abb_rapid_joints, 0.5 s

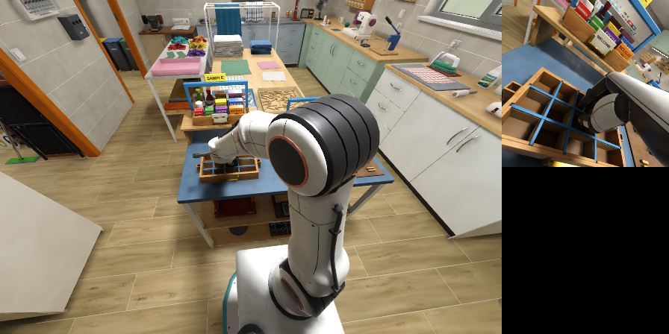R joints -27 12 123 -83 31 91, 610 185 50, 13 -6 -99, 98 -14 13, 1, tips 17 53 177, 36 74 178, 10 78 179, -14 61 80, -31 60 73. Torso joints 484. Base. Camera 18 149 686, 64 -7 -76, -11 -99 0
MoveAbsJ [-27.3,11.9,122.7,-83.0,31.0,91.0], vmax, fine, tool0;
g_MoveTo 1.2;
Set_thumb [17.2,53.4,176.6];
Set_index [35.8,74.0,178.1];
Set_middle [10.1,77.9,178.7];
Set_ring [-14.2,61.2,79.6];
Set_little [-31.3,59.7,72.6];
Set_torso [483.8];
Set_base [0.0,0.0,0.0];

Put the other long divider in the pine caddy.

MoveAbsJ [-27.3,11.9,122.7,-83.2,30.9,91.1], vmax, fine, tool0;
g_MoveTo 15.9;
Set_thumb [20.7,47.2,175.9];
Set_index [34.8,83.7,177.2];
Set_middle [9.5,84.9,177.4];
Set_ring [-14.2,57.2,84.6];
Set_little [-31.3,57.7,76.5];
